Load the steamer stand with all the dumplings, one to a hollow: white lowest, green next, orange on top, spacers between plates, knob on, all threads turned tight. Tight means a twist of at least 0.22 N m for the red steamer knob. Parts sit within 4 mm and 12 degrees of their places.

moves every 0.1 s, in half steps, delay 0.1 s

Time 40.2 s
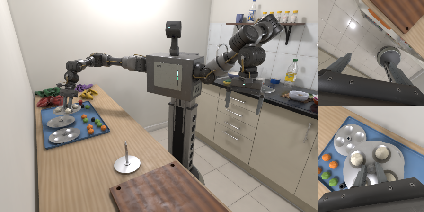C523 R346632545489587451402500522026e378565635 L586583431500600500418500557110e622506482

R570484434500486500500
R570484434499488498500
R568484435499488498500
R571484435500486500500
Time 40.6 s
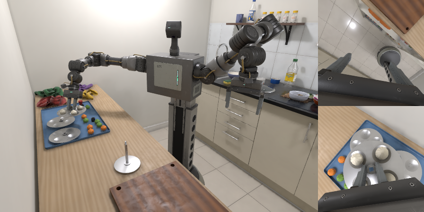C523 R358629532493587451401500514026e377563628 L586583431500600500418500557110e622506482

R571482435500486500500
R571482435500486500500
R568484435500488500500e499478436
R568484435500486500500
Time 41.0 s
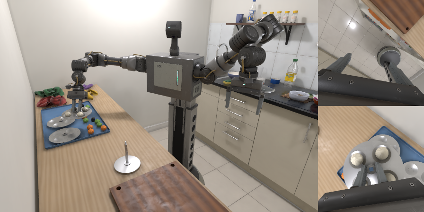C523 R373626519498587450400500504026e375561616 L586583431500600500418500557110e622506482

R568482435500486500500
R570482434499486498500
R571484435499488498500
R571482435498488501500
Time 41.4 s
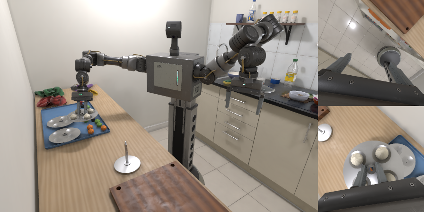C523 R387623505503587450400500494026e376557602 L586583431500600500418500557110e622506482

R571482435498486501500
R568484435500486500500
R568484435500488500500e522482424
R571484435500488500500e527482423
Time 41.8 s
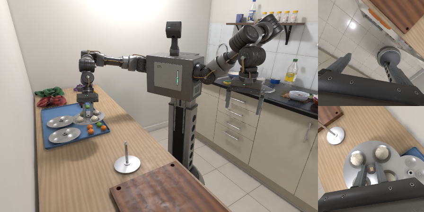C523 R402620491508587451401500485026e379555586 L586583431500600500418500557110e622506482

R570486437500486500500e531484425
R570488437499486498500e532490429
R568488435497488500500
R568490435498488501500
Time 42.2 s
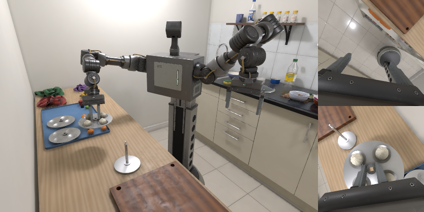C523 R416618478512587452403500476026e385552570 L586583431500600500418500557110e622506482

R570494437500486500500
R571494435500486500500
R571496435500488500500
R571496435497488500500
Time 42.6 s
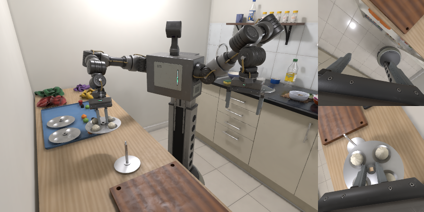C523 R431617464517587453406500466026e394551555 L586583431500600500418500557110e622505482

R570498437497486500500
R570496437500486500500
R568496435500488500500
R568496435498488501500
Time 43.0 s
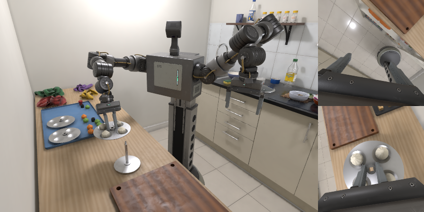C523 R447617448522587455410500457026e410551537 L586583431500600500418500557110e622505482

R567498439498488501500
R560498444500488500500
R545496460499492498500
R528496474497496500500
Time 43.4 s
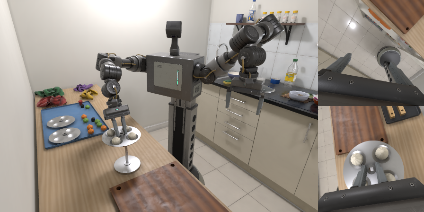C523 R458617438525587457414500450026e423552528 L586583431500600500418500557110e622505482

R512498490498498501500
hold
hold
R498496501
